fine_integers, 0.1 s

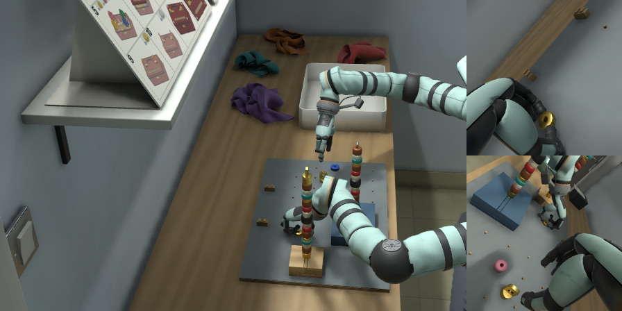R 589 -204 111, 0 0 -100, 30 95 0, 28, tips 13 11 104, 13 67 105, 5 36 63. L 644 40 9, -1 -9 -100, -98 19 0, 10, tips 14 -22 91, 15 -53 92, 5 -36 63. Base. Camera 516 1463 1176, 17 -83 -54, -98 -16 -5
58865,-20432,11112,-4790,-31018,-21,2790,1283,1141,10392,1286,6744,10507,529,3637,6254,64444,4033,944,19524,-23770,891,1012,1406,-2181,9053,1473,-5268,9168,500,-3638,6265,0,0,0

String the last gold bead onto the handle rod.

58884,-20439,11112,-4789,-31017,-13,2830,1289,1149,10394,1294,6688,10505,530,3615,6200,64456,4037,885,19526,-23769,895,506,1415,-2491,8879,1508,-4839,8898,498,-3636,5979,4,-3,-2
